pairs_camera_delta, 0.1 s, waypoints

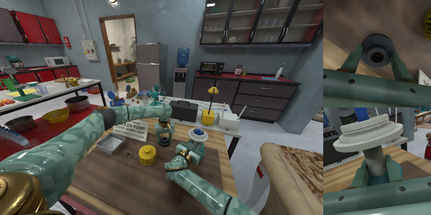R 187 186 575, 65 -31 70, 76 31 -57, 33. L 18 201 673, 1 88 47, -98 10 -16, 60. Base. Head 35 28. Camera 528, 0 -88 -47

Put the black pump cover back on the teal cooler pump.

R: position x=+0 y=+4 z=+2 rotation rx=-0.2 ry=-0.1 rz=+0.0 grip=-10 | L: position x=+0 y=+1 z=+1 rotation rx=-0.4 ry=+0.4 rz=+0.0 grip=-52 | base forward=+0 left=-1 turn_left=+0.0 | head pan=-0.1 tilt=+0.1
